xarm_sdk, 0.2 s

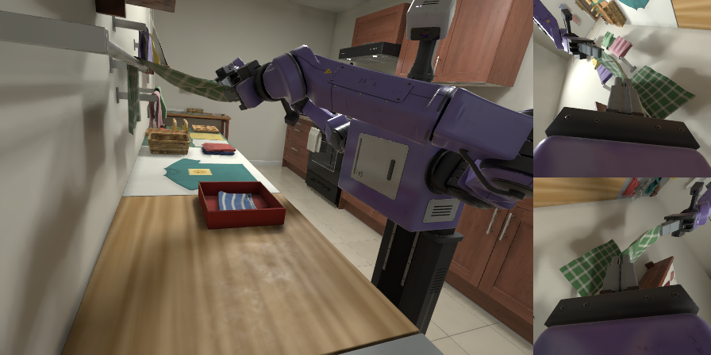R 556 -236 378, 47 82 -33, -67 58 47, 6. L 555 -22 379, 32 -92 -21, 76 38 -53, 5. Base. Camera 690 623 393, -33 -90 -30, -94 31 11
right.set_servo_cartesian([555.9, -236.4, 378.5, 125.6, 54.9, -179.7])
right.set_gripper_position(58)
left.set_servo_cartesian([554.6, -21.7, 379.4, -111.7, 55.1, -179.0])
left.set_gripper_position(44)
base.move(0.0, 0.0, 0.0)

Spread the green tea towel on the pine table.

right.set_servo_cartesian([524.4, -227.2, 403.5, 123.6, 51.0, -179.2])
right.set_gripper_position(46)
left.set_servo_cartesian([522.8, -12.1, 404.5, -112.0, 51.5, -179.7])
left.set_gripper_position(0)
